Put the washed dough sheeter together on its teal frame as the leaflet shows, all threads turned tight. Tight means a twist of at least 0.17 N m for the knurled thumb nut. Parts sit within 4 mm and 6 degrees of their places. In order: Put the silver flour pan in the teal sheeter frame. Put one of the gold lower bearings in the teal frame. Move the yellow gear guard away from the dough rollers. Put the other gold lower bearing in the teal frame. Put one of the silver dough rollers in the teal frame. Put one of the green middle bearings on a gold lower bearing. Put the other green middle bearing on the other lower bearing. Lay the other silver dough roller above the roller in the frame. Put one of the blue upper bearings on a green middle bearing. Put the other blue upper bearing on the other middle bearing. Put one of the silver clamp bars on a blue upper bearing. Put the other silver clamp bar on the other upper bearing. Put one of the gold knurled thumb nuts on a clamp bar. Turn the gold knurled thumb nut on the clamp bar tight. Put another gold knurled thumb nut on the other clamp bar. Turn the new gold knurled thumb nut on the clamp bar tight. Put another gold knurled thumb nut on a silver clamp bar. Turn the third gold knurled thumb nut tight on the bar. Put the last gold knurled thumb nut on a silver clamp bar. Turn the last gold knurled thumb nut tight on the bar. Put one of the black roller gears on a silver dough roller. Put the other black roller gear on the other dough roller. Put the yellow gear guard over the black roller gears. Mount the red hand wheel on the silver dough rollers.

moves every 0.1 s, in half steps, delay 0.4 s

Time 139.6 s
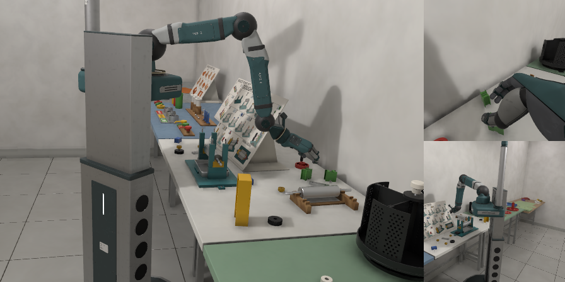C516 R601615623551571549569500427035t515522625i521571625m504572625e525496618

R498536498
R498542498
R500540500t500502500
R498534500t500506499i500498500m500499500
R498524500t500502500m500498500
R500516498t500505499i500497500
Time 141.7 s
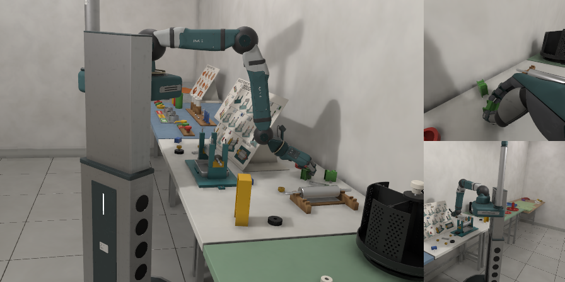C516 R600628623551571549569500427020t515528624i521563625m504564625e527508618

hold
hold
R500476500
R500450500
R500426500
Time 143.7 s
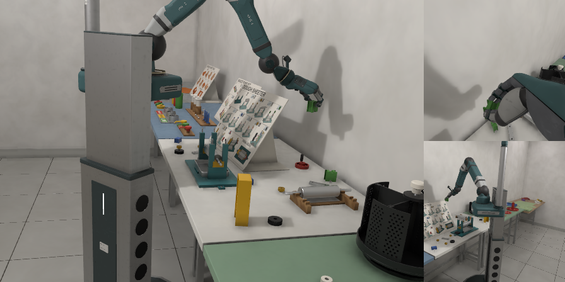C516 R599555630549571551572500431018t515530624i521563625m504563625e496451622

R461500602500480500500
R455502601500480500500
R452502599502480500500
R448502596502480500500
R446502594500480500500
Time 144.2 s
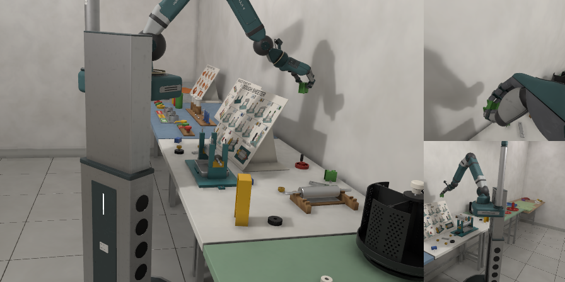C516 R591546652541571557582500442018t515530624i521563625m504563625e487444629

R443502592500480502500
R437502589500480502500
R433502589500478500500
R429502584500478500500
R428502582502478500500
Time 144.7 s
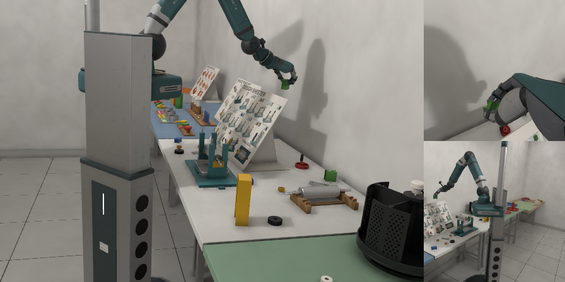C516 R576546677529571564591500458018t515530624i521563625m504563625e481442636

R422502579502478500500
R420502575500478500500
R417502571500478500500
R413502568502478502500t501517495
R410502564502478502500
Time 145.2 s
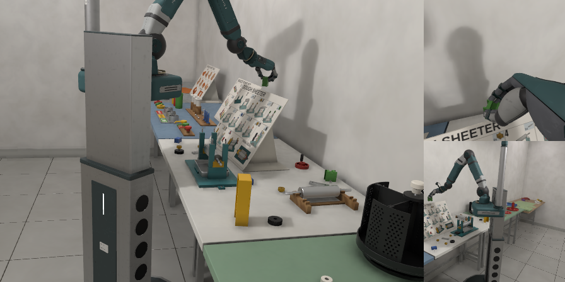C516 R557547699516571568597500477018t515530624i521563625m504563625e475440642

R408502559500478500500
R405502555500476500500
R403502551500476500500
R400502546500476500500
R398502542502476502500
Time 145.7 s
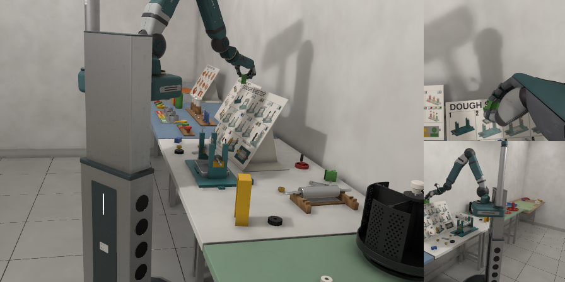C516 R533548716502571570600500498018t515530624i521563625m504563625e468439645

R403504535502478502500
R410508527500480502500
R431516520500484500500
R454522513500490500500
R475516509500494500500
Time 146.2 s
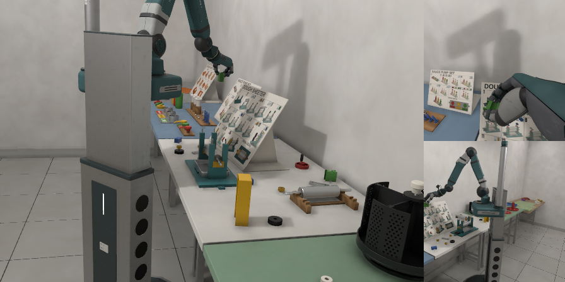C516 R507548727487571569598500519018t515530624i521563625m504563625e460437647

hold
hold
hold
R500500500
hold
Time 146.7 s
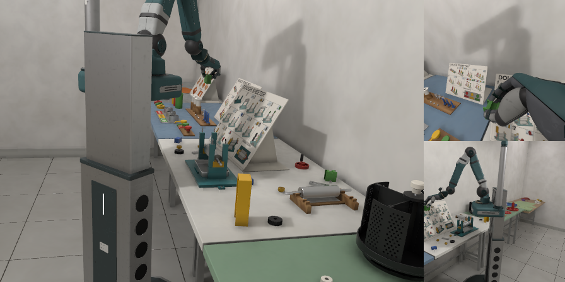C516 R496552730481571567596500528018t515530624i521563625m504563625e459438650

B500500499
B500500495
B500500489
B500500482
B499500476
B499500470
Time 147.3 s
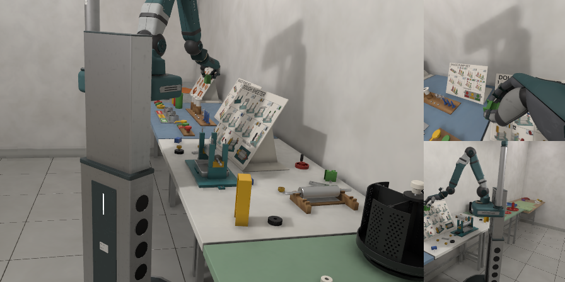C516 R497552729481571568596500527018t515530624i521563625m504563625e459438650

R500500498 B500500464
B500500459
B500500455
B500500450
B499500445
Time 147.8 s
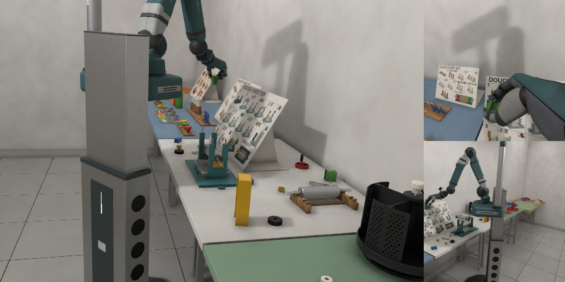C516 R508552722488571569598500517018t515530624i521563625m504563625e463438648

R502500500 B499500440
B499500435
R502500498 B499500432
B499500429
B499500426
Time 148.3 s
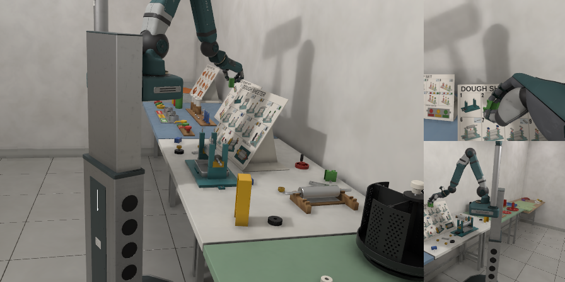C516 R529552705502571570600500497018t515530624i521563625m504563625e470438641

B499500423
B499500420
R500498498502502500500 B499500418
B499500417
R500500498500500500500 B499500416
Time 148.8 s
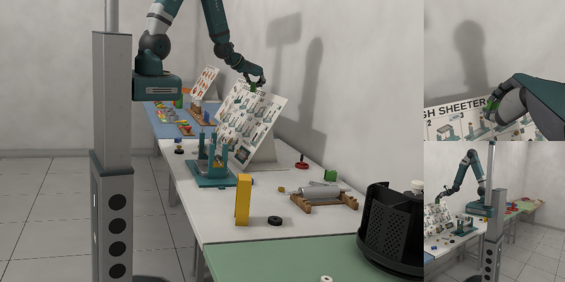C516 R551552676521571567595500470018t515530624i521563625m504563625e477438630

B499499416
R500500500 B499499415
B499499415
B499499416
B499499418
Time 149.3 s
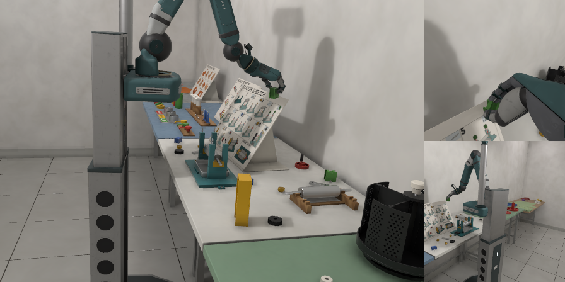C516 R565552636541571557581500441018t515530624i521563625m504563625e481438616

B499499419
B499499421
Rt500517495i500489497m501493497 B499499423
B499499426
B499499429
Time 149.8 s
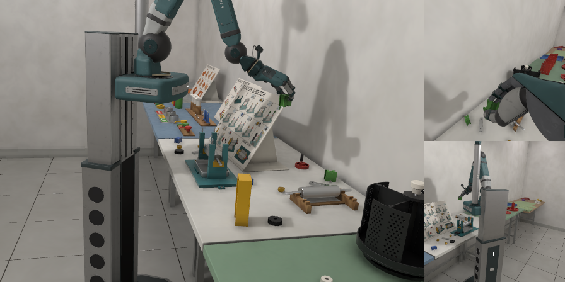C516 R567552593557571541558500419018t515530624i521563625m504563625e480438601

B499499432
B499499436
B499499441
B499499445
B499499450
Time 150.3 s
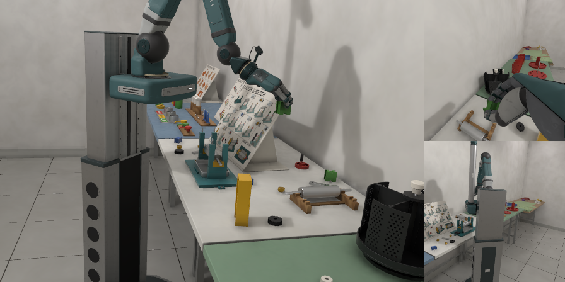C516 R557552557566571524534500406018t514530624i521562625m505563625e475438589

R500500500 B499499455
Rt502517495 B499499461
R500500502 B499499466
B499498471
B499498477
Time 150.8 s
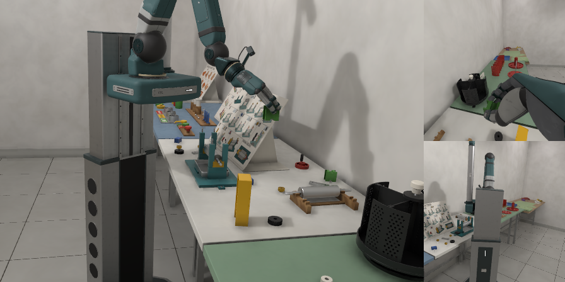C516 R543552533570571510514500401018t514530624i521562625m505563625e470438581

B499498483
R502498500 B499498489
Rt503518494
B495498498
B486498496
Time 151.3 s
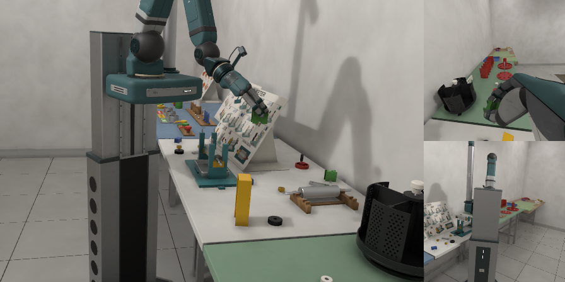C516 R535552523571571503504500400018t514530624i521562625m505563625e467438577

R498500504 B476499489
B466499479
R496498502 B457500474
B449501470
R498498502 B443502469
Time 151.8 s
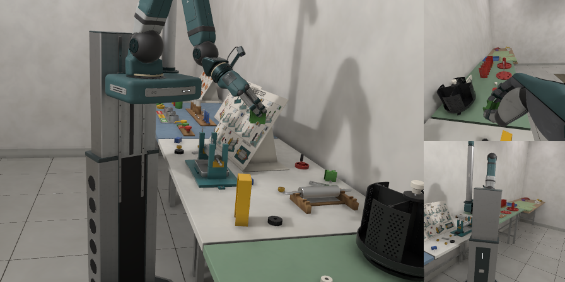C516 R532552527570571503504500400018t515530624i521562626m505563625e463438581

B438502470
B434503470
B432503470
B433503473
B435503475
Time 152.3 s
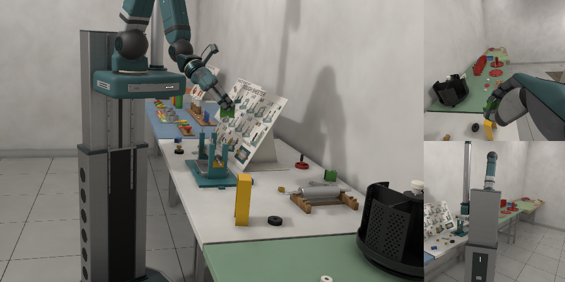C516 R508552542571571498497500400018t515530624i521562626m505563625e443438601

B438504477
B442503480
B449503485
R502500500 B457503487
B466503491
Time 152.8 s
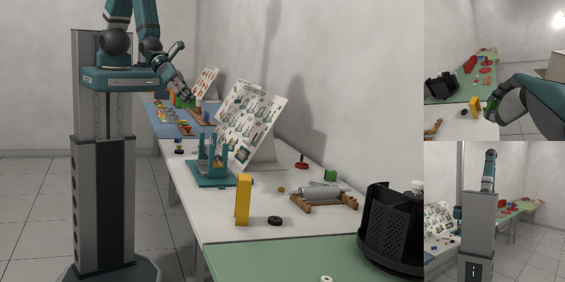C516 R478552564570571491488500401018t515530624i521562626m505563625e420438628

R502502496 B476502497
B486502501
hold
hold
hold
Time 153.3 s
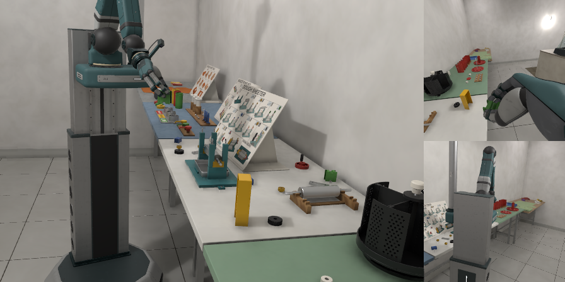C516 R462552579570571488483500402018t515530624i521562626m505563625e407438646

hold
hold
hold
hold
R518512502500496500500 B500500500
